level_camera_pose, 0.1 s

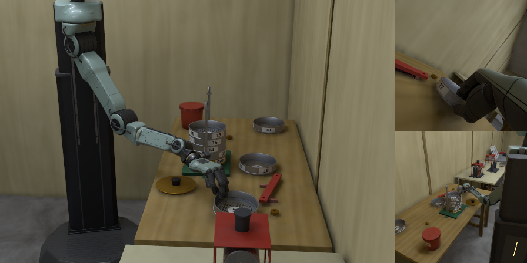R 91 934 1823, 34 82 -47, 48 -57 -66, 5, tips 19 41 148, 30 65 149, 8 65 150, -13 49 74. Base. Camera 985, 0 35 94, 100 0 0
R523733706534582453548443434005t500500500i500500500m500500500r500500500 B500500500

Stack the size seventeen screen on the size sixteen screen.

R519726709535582455550442436000t502513496i498494498m500492496r500501497
